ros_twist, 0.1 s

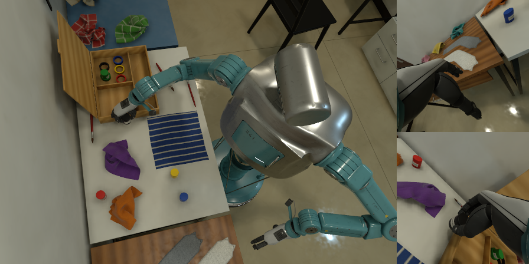R 383 -485 134, 0 1 -100, 86 -52 0, 29, tips 15 23 124, 21 66 125, 4 68 125. L 328 271 93, -1 -1 -100, -97 25 1, 96, tips 15 12 123, 21 -106 124, 4 -106 125. Base. Camera 631 -21 1275, -35 -16 -92, -67 73 12

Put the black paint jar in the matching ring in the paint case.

right_twist: {linear: {x: -0.082, y: -0.204, z: 0.006}, angular: {x: -0.03, y: 0.02, z: -0.46}}
right_gripper: {position: 0.014}
right_thumb: {thumb_x: 0.000, thumb_y: 0.000, thumb_z: 0.000}
right_index: {index_x: 0.000, index_y: 0.000, index_z: 0.000}
right_middle: {middle_x: 0.000, middle_y: 0.000, middle_z: 0.000}
left_twist: {linear: {x: 0.000, y: 0.000, z: 0.000}, angular: {x: 0.00, y: 0.00, z: 0.00}}
left_gripper: {position: 0.096}
left_thumb: {thumb_x: 0.000, thumb_y: 0.000, thumb_z: 0.000}
left_index: {index_x: 0.000, index_y: 0.000, index_z: 0.000}
left_middle: {middle_x: 0.000, middle_y: 0.000, middle_z: 0.000}
cmd_vel: {linear: {x: 0.000, y: 0.000}, angular: {z: 0.00}}
